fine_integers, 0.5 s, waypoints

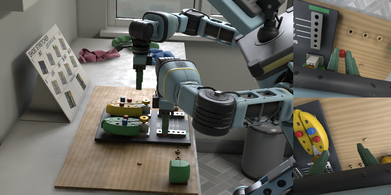R 567 -162 120, 0 0 -100, 0 -100 0, 72. L 463 155 88, 0 0 -100, 0 100 0, 16. Base. Camera 484 1466 757, 3 -92 -39, -100 -5 3
56679,-16180,12003,-31382,35,-40,7232,46335,15512,8819,-42,31408,1,1618,0,0,0

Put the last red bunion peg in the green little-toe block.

47785,-26782,11525,-31395,34,82,7232,59408,10665,12231,-41,31372,-2,16,5,8,1
